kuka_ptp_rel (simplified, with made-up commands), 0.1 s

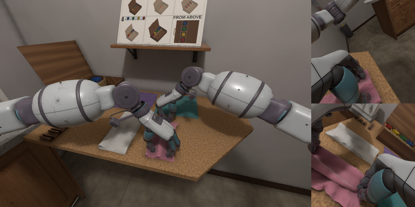R joints 112 29 -75 92 94 -70 -28, 752 46 924, 2 -7 -100, 6 100 -7, 0, tips 21 46 154, 31 62 155, 5 60 155. L joints 111 52 -78 123 101 -62 -28, 562 51 920, 2 -1 -100, 7 100 -1, 41, tips 22 -29 153, 30 -91 154, 6 -90 154. Torso joints 354. Base. Head 10 32. Camera 248 15 1326, 84 14 -52, 17 -99 0

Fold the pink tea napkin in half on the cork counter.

R: PTP_REL {A1 0.67, A2 -0.56, A3 -0.24, A4 -0.51, A5 0.06, A6 -1.11, A7 0.40}
L: GRIP(40.2)
